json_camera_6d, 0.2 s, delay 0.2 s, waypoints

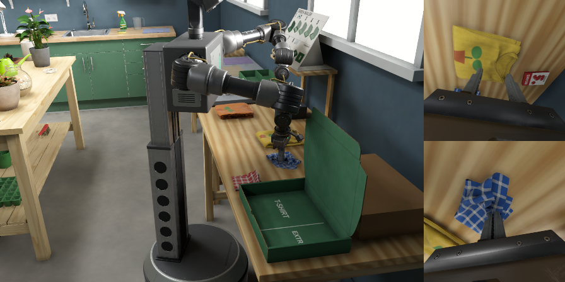R 310 73 1787, 6 84 54, -44 51 -74, 2. L 360 -135 2011, 10 95 29, 99 -13 10, 50. Base. Camera 1658, -2 -91 -41
{"right": {"position": [0.310, 0.073, 1.787], "rotation": [0.897, 0.191, -0.398, -0.438, 0.505, -0.744], "gripper": 0.002}, "left": {"position": [0.360, -0.135, 2.011], "rotation": [-0.138, -0.274, 0.952, 0.986, -0.133, 0.104], "gripper": 0.050}, "base": [0.000, 0.000, 0.000]}

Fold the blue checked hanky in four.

{"right": {"position": [0.310, 0.071, 1.786], "rotation": [0.895, 0.195, -0.401, -0.442, 0.500, -0.745], "gripper": 0.000}, "left": {"position": [0.360, -0.135, 2.011], "rotation": [-0.137, -0.273, 0.952, 0.986, -0.133, 0.104], "gripper": 0.050}, "base": [0.000, 0.000, 0.000]}
